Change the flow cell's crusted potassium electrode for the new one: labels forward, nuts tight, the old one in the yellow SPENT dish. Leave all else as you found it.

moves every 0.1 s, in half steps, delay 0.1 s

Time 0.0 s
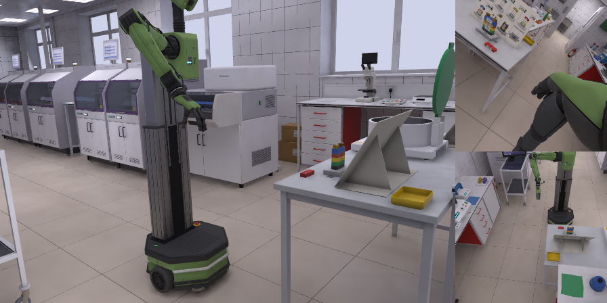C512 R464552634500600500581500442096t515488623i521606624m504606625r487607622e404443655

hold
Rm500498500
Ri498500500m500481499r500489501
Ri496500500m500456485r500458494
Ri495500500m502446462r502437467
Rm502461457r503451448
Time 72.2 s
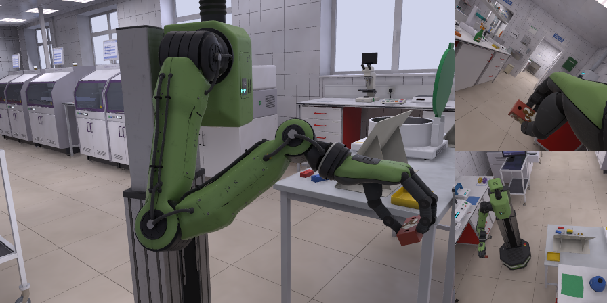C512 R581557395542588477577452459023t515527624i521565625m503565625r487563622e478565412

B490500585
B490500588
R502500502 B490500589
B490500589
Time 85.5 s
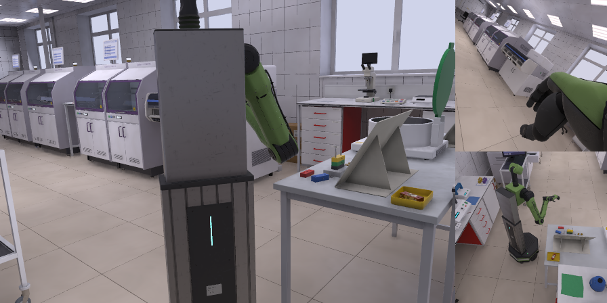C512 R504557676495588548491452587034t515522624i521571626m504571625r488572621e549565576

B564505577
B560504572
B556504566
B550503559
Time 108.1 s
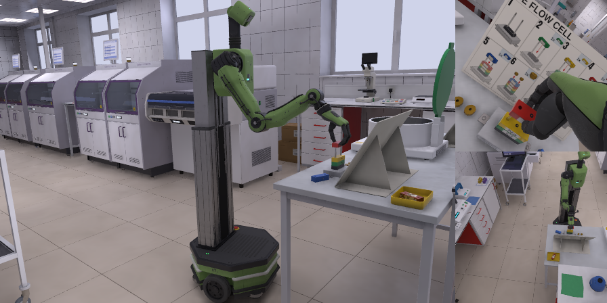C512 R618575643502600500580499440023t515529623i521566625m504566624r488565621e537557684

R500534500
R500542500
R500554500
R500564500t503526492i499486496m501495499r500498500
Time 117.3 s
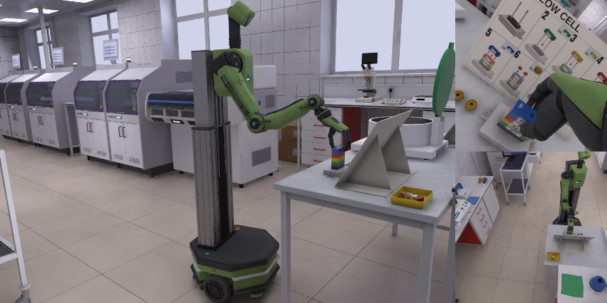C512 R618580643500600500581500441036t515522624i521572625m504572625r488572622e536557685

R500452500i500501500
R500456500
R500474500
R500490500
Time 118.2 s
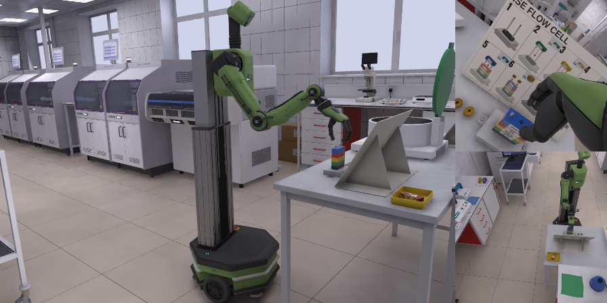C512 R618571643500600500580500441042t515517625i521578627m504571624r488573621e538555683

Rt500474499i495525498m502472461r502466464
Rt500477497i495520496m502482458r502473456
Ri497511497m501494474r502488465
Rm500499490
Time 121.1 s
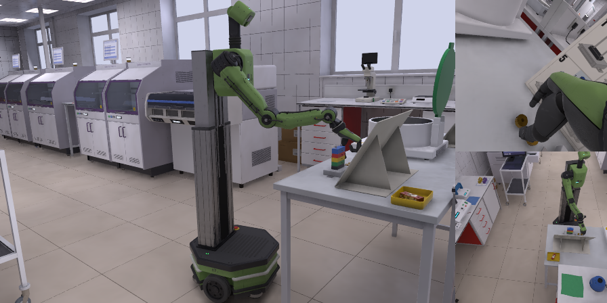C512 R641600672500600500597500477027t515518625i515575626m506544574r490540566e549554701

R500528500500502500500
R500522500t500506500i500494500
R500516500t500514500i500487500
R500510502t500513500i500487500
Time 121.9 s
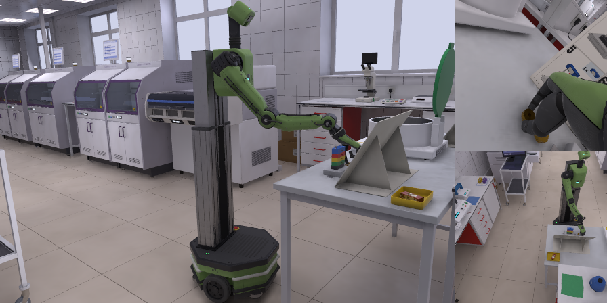C512 R641606672500600500597500476009t515530624i515563625m506544572r490540564e549554701

Rm500500497r500500497
R500500500m500500497
Rm500500497r500500497
hold
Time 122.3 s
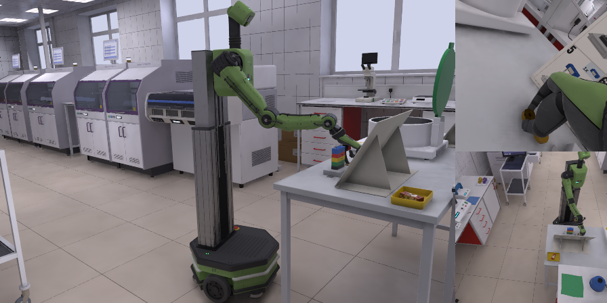C512 R641606672500600500597500476008t515530624i515563625m506544569r490540561e549554701

R500498500m500500497r500501497
R500478500
R500454500500498500500m500500497r500501498
R500428500
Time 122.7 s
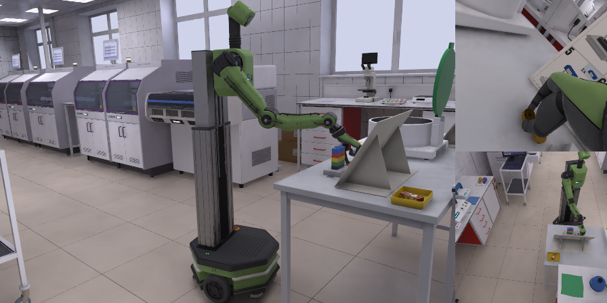C512 R641603672500600500597500477008t515530624i515563625m506544566r490541558e549554701

R500410500500498500500m500501498r500501499
R500400500500498500500
R498400498500498500500
R488410484500502500500
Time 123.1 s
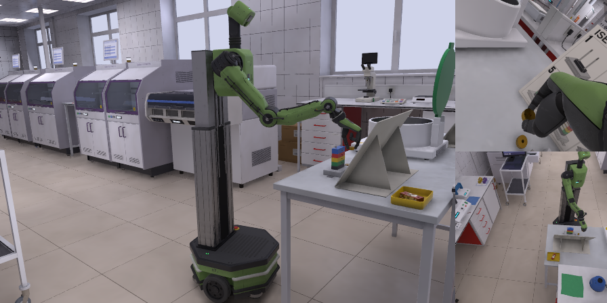C512 R641581672501600500598499478009t515531624i515563625m507545563r490542556e551552701

R474424467500510502500
R458456445500520502500
R448480431502528500500
R440500424502532500500
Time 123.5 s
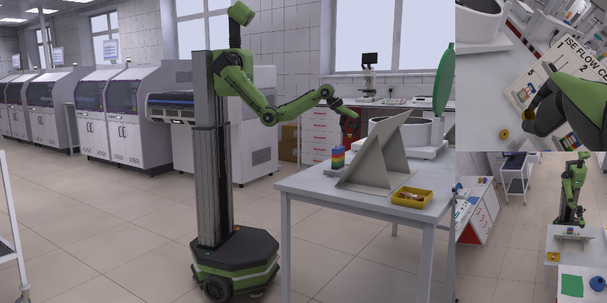C512 R633571661500600500594500466009t515531624i515563625m507545563r490542556e549552694

R440504426500532500500
R451504440500526500500
R465502456500518500500
R481500474500510502500
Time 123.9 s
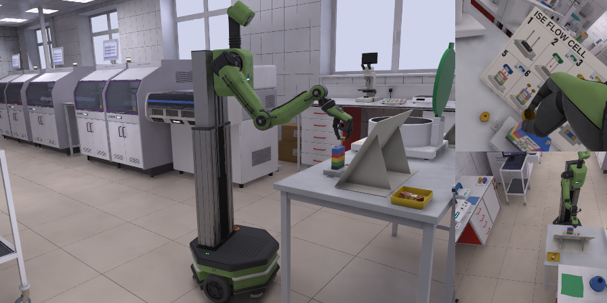C512 R623571649501600500586500448009t515531624i515563625m507545563r490542556e541555687

hold
hold
hold
R500508500
R500514500
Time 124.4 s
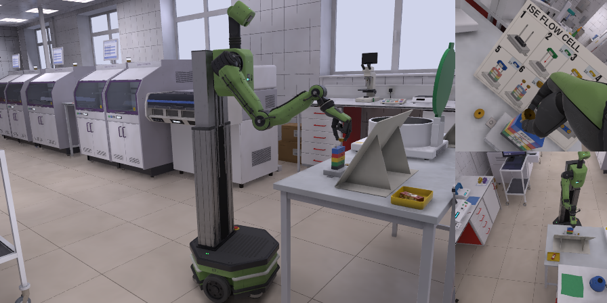C512 R622571647500600500585500447009t515531624i515563625m507545563r490542556e541555686

R498516500
R500514500
R500512500
R500510500
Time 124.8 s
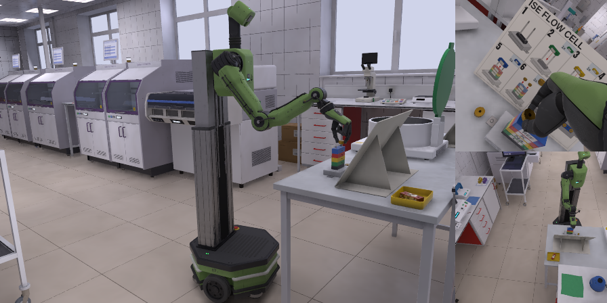C512 R622575647500600500585500447009t515531624i515563625m507545563r490542556e540556687

R500506500
hold
hold
R500500500t501507498i501493498
R500498500498500498500t500501500i500500501
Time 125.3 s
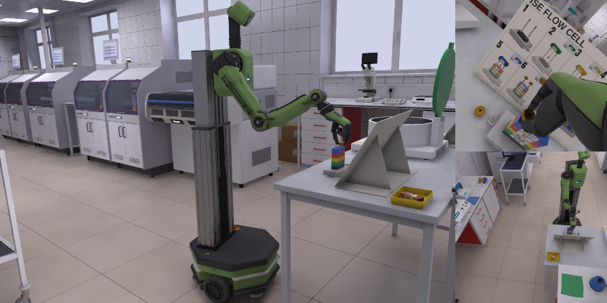C512 R622576647500600500585500447009t515530624i515563625m507545563r490542556e540556687

R498502502493500487500t500499500i500502500
R494508503489502477500t500498500i500503500
R492512503487502472500t500497499i500504499
R492512503487502472500t500492500i500508500m500500502r500499502
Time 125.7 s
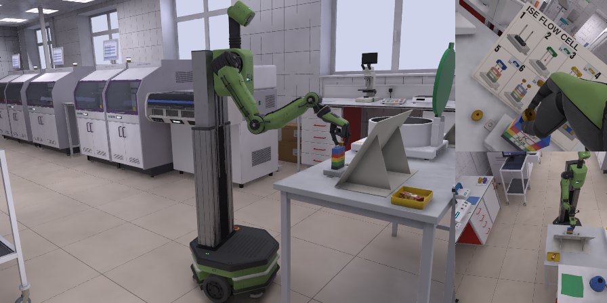C512 R622577647511599495584488447013t515528624i515566626m507545563r490542556e535559689

R492512503487500472500t500490500i500510500m500499506r500499505
R492512503487500472500m500498508r500498506
R492512503489500471500m500499507r500499506
R492512503489500473500m500500505r500499504
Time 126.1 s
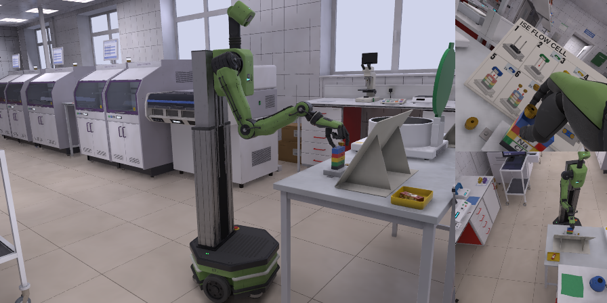C512 R621579648531594486579466449027t515518624i515576626m507543570r490541562e524566693

R496508502494500483500r500500503
hold
hold
R500500500500500500500
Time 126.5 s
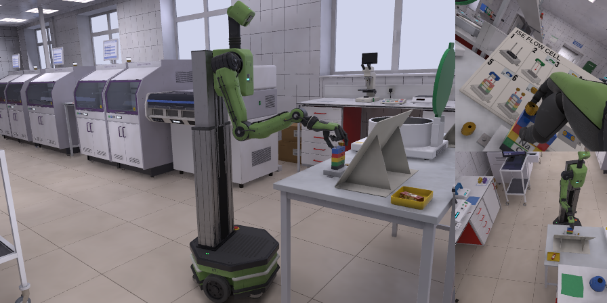C512 R620580648541590483575456450028t515517624i515577625m507544574r490540566e518568696

R496500500
R476500501500502500500
R459500505
R456500515i500499500
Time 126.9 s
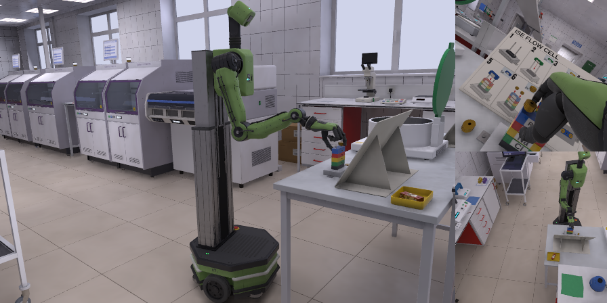C512 R617580648541590482574456449029t515517624i515579626m507544574r490540566e516569696

R465500524
R488500533500496498500i501492499
R514500538500494498500i502493499
R533500528502494498500i502497500
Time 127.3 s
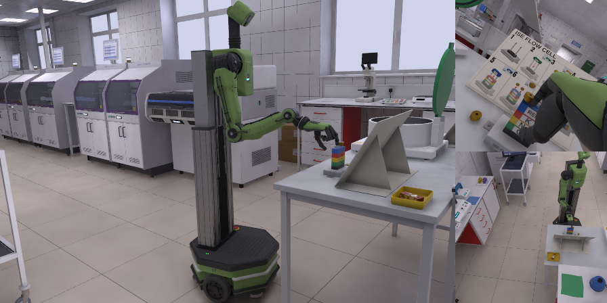C512 R612580653542589483575456450026t515517624i514573624m507544574r490540566e509571700

R543502513i501501501
R539500491i500504501
R529500475i500508501
R508500469498502502500i499509501
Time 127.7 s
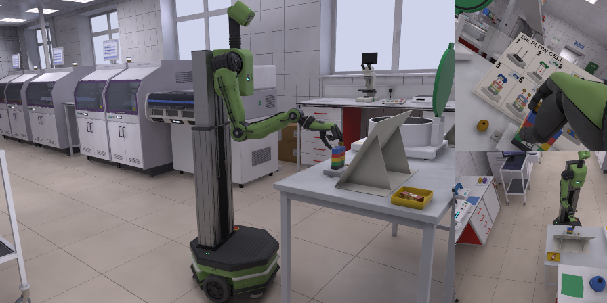C512 R620580653542589484575456451025t515517624i517570625m507544574r490540566e516570700

R485500470498504502500i498509501
R471498476498506502500i498505500
R463498486i498500500
R463498504i498495499
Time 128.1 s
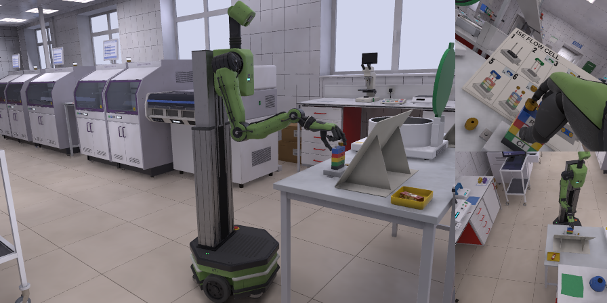C512 R616580648541590482575456450032t515517624i515584626m507544574r490540566e513570696

R469500521500500500500i499493500
R490500531502496498500i501491500
R512500536i502491500
R533500530502494498500i502492499
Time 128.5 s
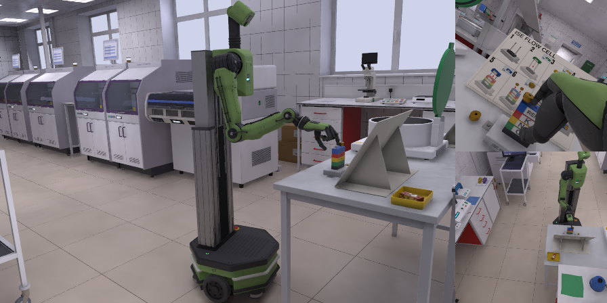C512 R611580652542589483574456450027t515517624i514575625m507544574r490540566e509571699

R548502522i502498500
R545502497i501503501
R531502475i500507501
R504500468498502502500i499506500
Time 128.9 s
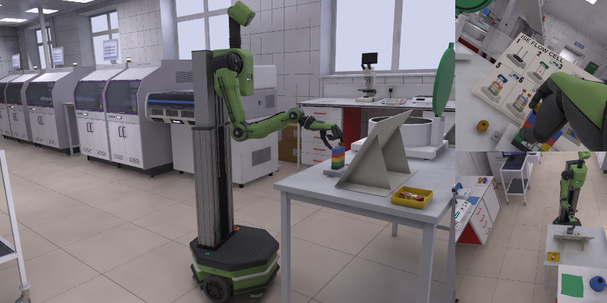C512 R620580653542589484575456451025t515517624i516571625m507544574r490540566e516569699

R483500474498504502500i499507500
R470498480498504502500
R463498486500504500500i498499500
R462498501i498494500
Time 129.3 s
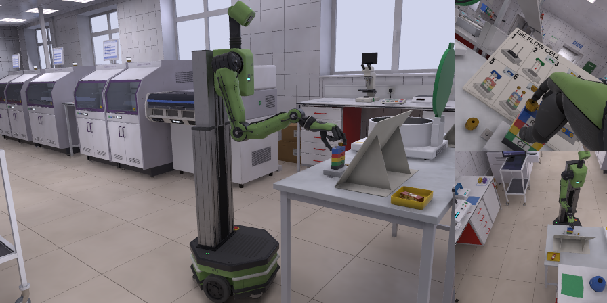C512 R617580649540590482575456450031t515517624i516584625m507544574r490540566e515569697

R465498520i499492500
R488498533500496500500i501490500
R514500536502494498500i502492500
R531502526i502498500
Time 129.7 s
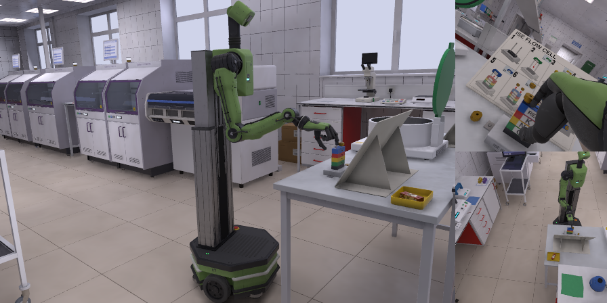C512 R612580653542589483575456450026t515517624i514572625m507544574r490540566e510571700

R541502511502496500500i501502500
R537500490500498500500i500505500
R527500475498502500500i499509501
R506500468i498511501
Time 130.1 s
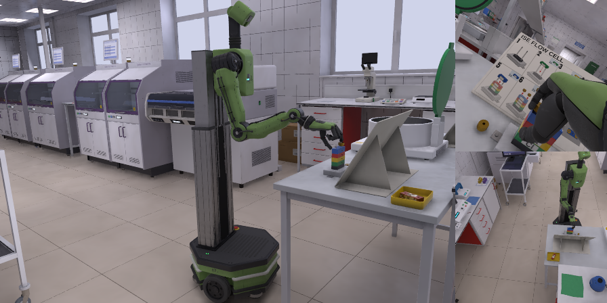C512 R620580653542589484575456451025t515517624i517570625m507544574r490540566e516570700

R485500470498504502500i498510501
R471498476500504502500
R463498486500504502500
R463498504i499496500
